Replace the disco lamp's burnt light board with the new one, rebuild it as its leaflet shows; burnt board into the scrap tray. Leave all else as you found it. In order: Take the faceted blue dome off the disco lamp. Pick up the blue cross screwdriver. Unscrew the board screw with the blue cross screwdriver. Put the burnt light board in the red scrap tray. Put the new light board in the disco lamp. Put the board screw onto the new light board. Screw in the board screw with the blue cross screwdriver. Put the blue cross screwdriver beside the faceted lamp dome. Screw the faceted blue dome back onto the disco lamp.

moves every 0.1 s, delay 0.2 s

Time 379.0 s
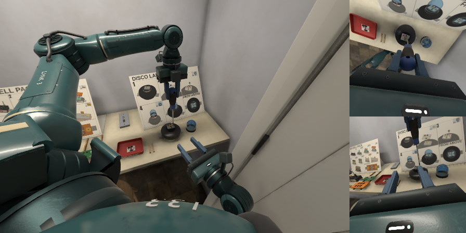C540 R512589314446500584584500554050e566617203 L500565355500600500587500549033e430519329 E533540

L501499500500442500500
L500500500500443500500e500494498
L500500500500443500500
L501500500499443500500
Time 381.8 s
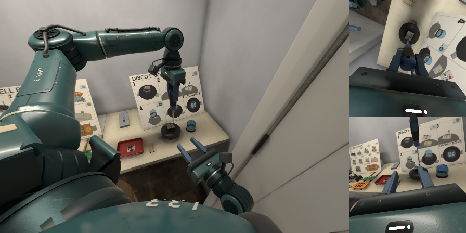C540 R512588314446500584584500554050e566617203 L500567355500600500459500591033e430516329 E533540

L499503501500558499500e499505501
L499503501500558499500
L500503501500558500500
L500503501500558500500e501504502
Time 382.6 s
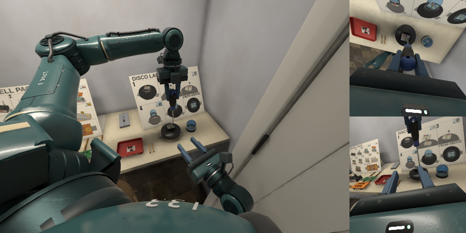C540 R512588314446500584584500554050e566617203 L500567356500600500597500525033e430520330 E533540

L500504501500558500500
L500504501500554500500e500503501
L500504501500535499500
L500504500500513500500
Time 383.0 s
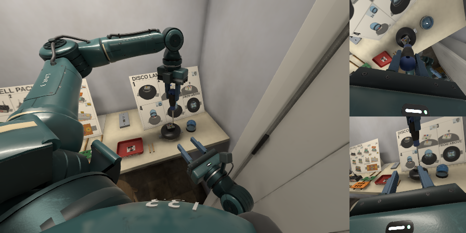C540 R512588314446500584584500554050e566617203 L500567356499600500582500442033e430522331 E533540

hold
hold
L499499501
L499496501500496500500
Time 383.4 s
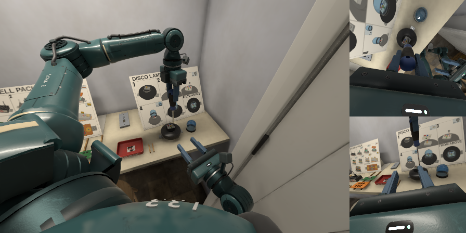C540 R512589314446500584584500554050e566617203 L500567356499600500561500420033e430522331 E533540

L499495500500476500500
L500496499500455500500e501495499
L500498499500446500500e500494498
L500499499500443501500
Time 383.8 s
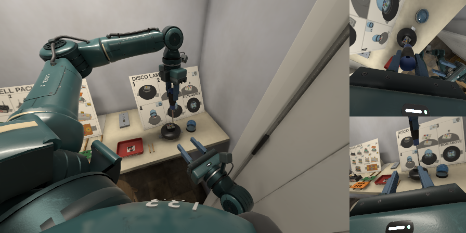C540 R512589314446500584584500554050e566617202 L500566356500600500572500431033e430522330 E533540

L500500499500442501500
L500500499500443500500e498495498
L500500499500443500500
L500499499500443500500
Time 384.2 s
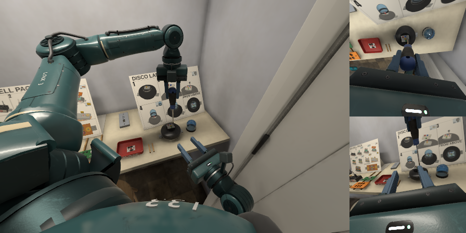C540 R512588314446500584584500554050e566617203 L500565355500600500600500508033e430520330 E533540

L500500500500443501500e499495498
L500500500499442501500
L501499500500442500500e500494498
L501500500500443500500
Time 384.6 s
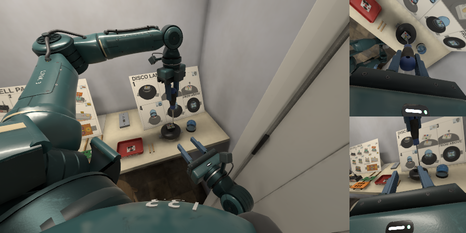C540 R512588314446500584584500554050e566617202 L500566355500600500558500581033e429518329 E533540

L501500499500443500500
L501500500500442500500e501494498
L501499500500443500500
L501499500499443500500e502493498
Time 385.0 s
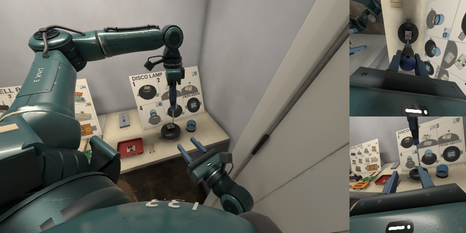C540 R512588314446500584584500554050e566617203 L500566355501600500475500597033e430516328 E533540

L500500501499443500500
L500500501500443501500
L500500501500443501500e502493498
L500499501500442500500
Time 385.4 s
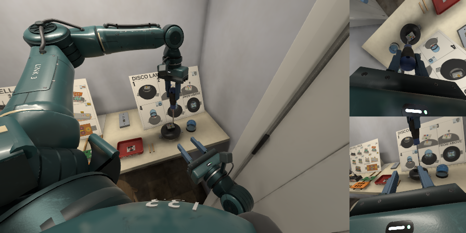C540 R512588314446500584584500554050e566617203 L501565355500600500410500544033e430513328 E533540

L500499501500442500500e501492497
L500500500500447500500
L501502500500467500500
L500504500
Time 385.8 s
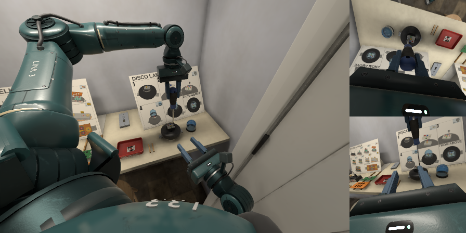C540 R512588314446500584584500554050e566617203 L501565356500600500409500459033e431510327 E533540

L499505500500498500500
L500505500500504500500
L501504500501524500500
L501503500500546500500e499505502
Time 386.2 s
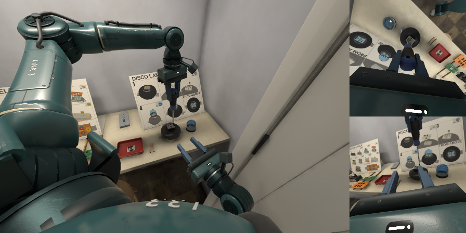C540 R512588314446500584584500554050e566617203 L501567356500600500425500434033e431510327 E533540

L500503500500556499500
L499503500500557499500e497506501
L500503500500558499500
L500503500500559499500
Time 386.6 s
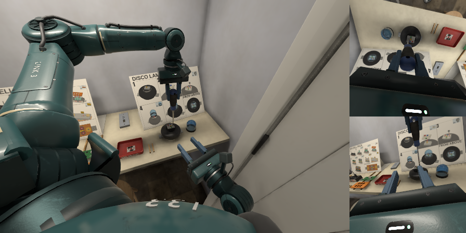C540 R512588314446500584584500554050e566617203 L501567355500600500401500485033e431512328 E533540

L499503500500559499500e496506501
L499503500500558499500
L500503500500558499500
L500503500500558500500e499506502
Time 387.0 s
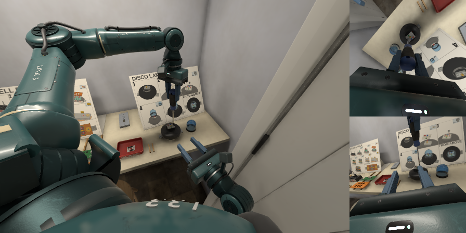C540 R512588314446500584584500554050e566617203 L501567355500600500425500566033e430514328 E533540

L499503500500558499500
L499503500500558499500e498505501
L499503501500558499500
L500503501500559500500
